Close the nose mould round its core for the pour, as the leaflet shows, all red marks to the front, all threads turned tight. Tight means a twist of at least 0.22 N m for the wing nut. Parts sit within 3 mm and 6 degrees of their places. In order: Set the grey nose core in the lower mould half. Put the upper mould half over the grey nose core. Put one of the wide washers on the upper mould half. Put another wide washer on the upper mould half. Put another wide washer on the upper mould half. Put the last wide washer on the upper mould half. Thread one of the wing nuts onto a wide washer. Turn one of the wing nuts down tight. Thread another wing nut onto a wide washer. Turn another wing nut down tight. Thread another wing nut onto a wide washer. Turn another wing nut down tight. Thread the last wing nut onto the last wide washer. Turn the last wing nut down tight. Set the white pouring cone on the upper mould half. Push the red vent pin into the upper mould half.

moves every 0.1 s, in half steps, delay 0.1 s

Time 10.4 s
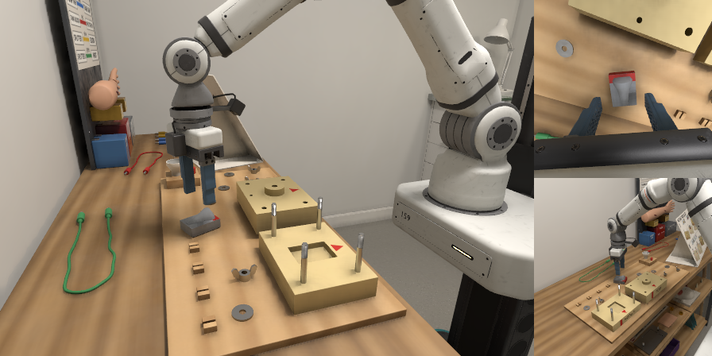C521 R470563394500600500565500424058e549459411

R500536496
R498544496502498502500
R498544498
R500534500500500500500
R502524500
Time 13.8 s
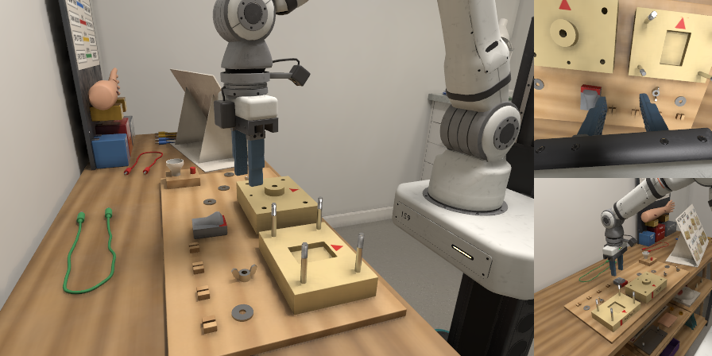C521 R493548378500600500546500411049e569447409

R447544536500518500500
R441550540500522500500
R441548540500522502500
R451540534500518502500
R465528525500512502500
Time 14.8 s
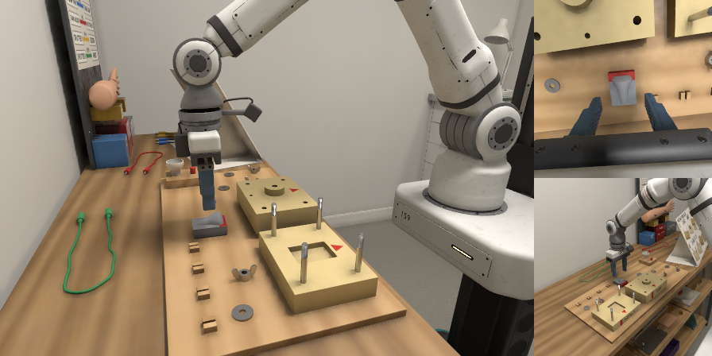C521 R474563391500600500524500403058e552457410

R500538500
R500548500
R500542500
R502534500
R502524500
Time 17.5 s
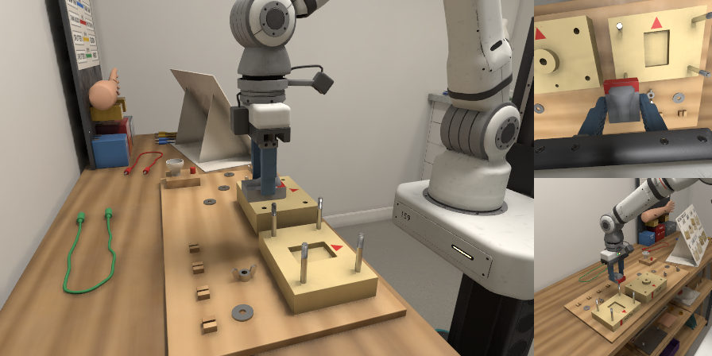C521 R501549373500600500527501404043e573446408

R563516456498498500500
R563538458498498500500
R555556464500498500500
R537558475
R522546485
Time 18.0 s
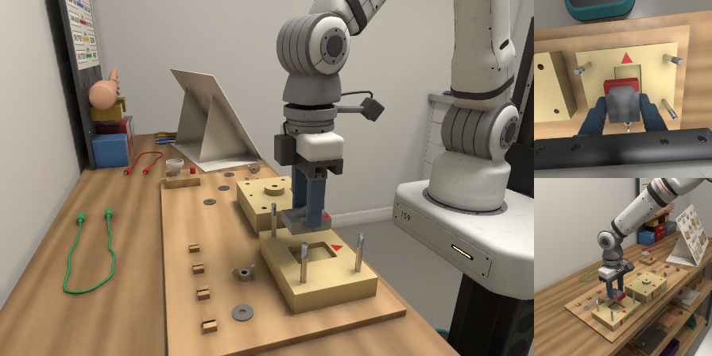C521 R516559362500600500528500404043e578444404

R508526496
hold
hold
R502498500
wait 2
R500500500
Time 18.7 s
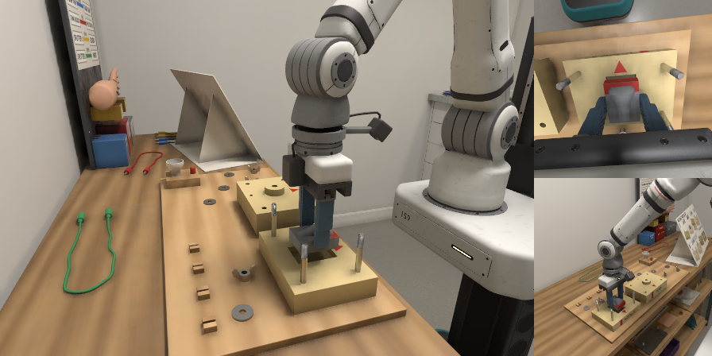C521 R518564361500600500528500404043e577446402

R500504500
R500508500
R500510500500498500500
R500510500
R500508500
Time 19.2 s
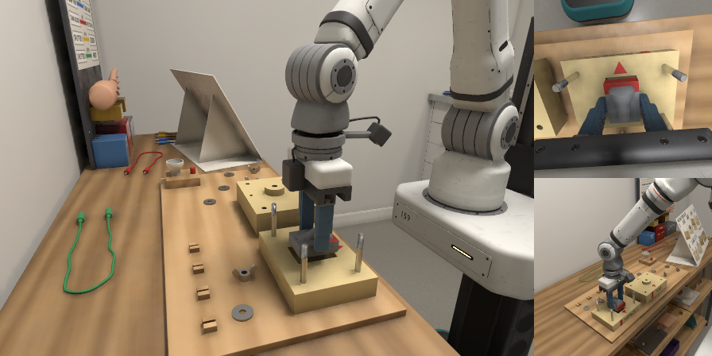C521 R518566361500600500529500404043e576446401

R500506502
R500506502
R500506500
R500508498
R500508500
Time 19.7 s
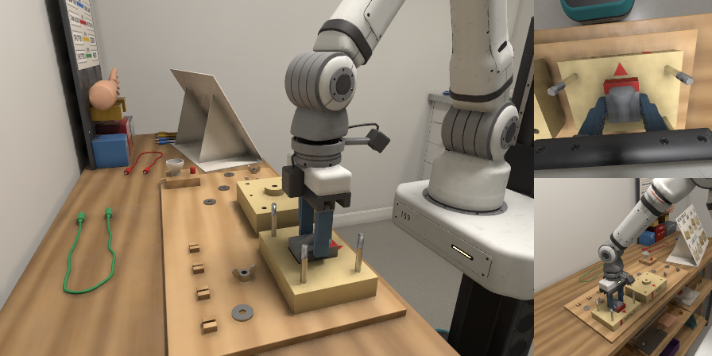C521 R518568361500600500529500404043e575447400

R500508500
R502508500500500500515
hold
hold
hold
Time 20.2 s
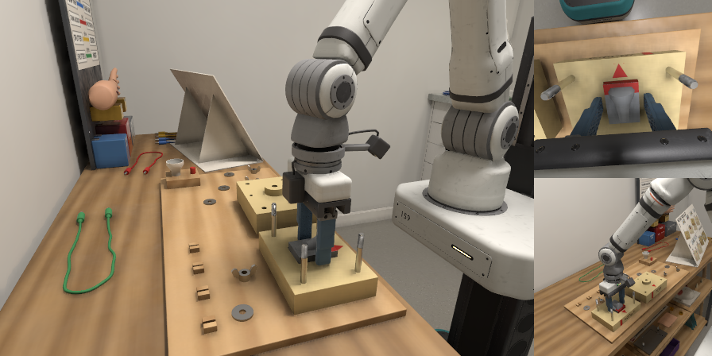C521 R518570361500600500529500404058e574447399

hold
hold
R500474500
R498448502
R498438506500500500497
R496444512
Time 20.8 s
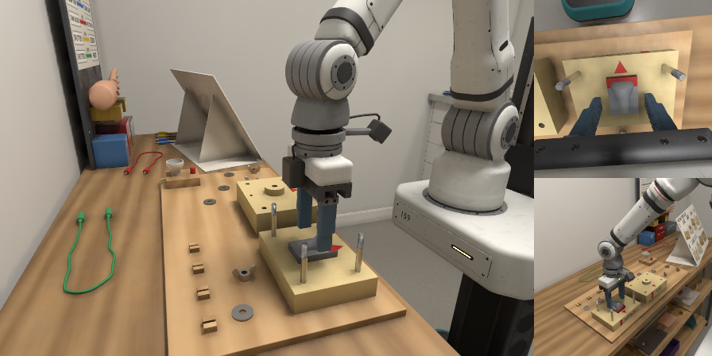C521 R518563361500600500529500404058e576446401

R495454518
R493466526
R487480542
R482488559
R478494577
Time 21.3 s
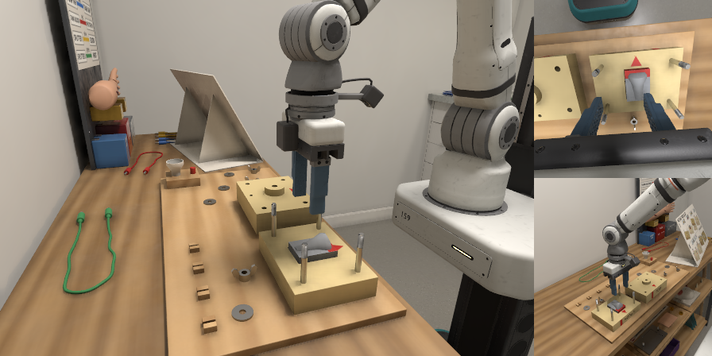C521 R515553369500600500529500404055e582443407

R477498589500500500500
R475500595
R473502595
R475502595
R477502591500500500500
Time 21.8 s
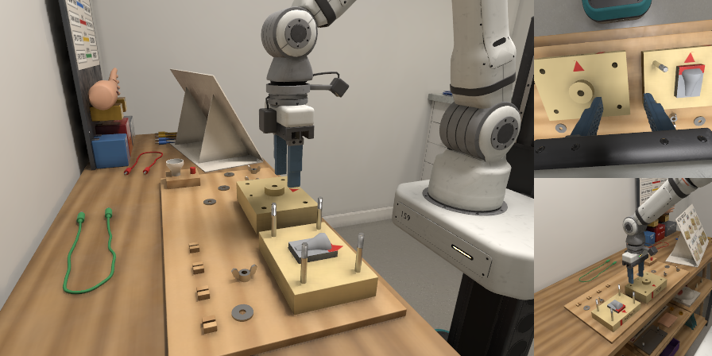C521 R509553394500600500529500404055e582442415

R480502573
R484502553
R491500528
hold
hold
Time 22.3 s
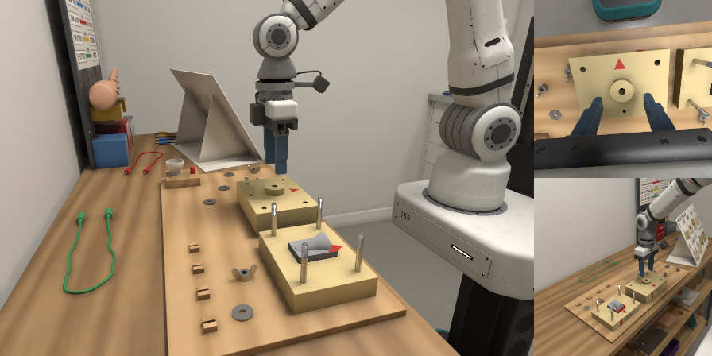C521 R505553408500600499529499404055e580442420

hold
R498520500
R498538502
R498546502
R500544500
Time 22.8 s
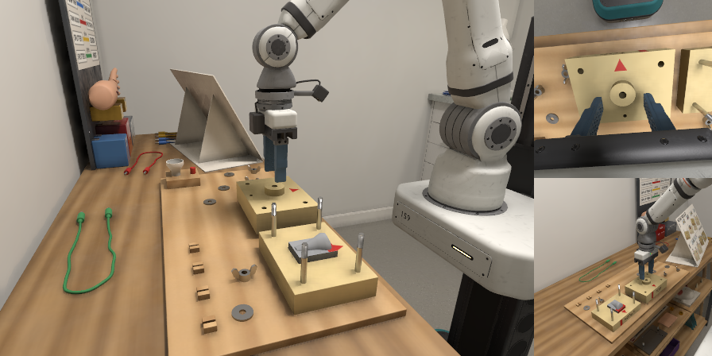C521 R504559408500600500529500404055e578443420

R500534500
R500524500
R500512500
R502504500
hold
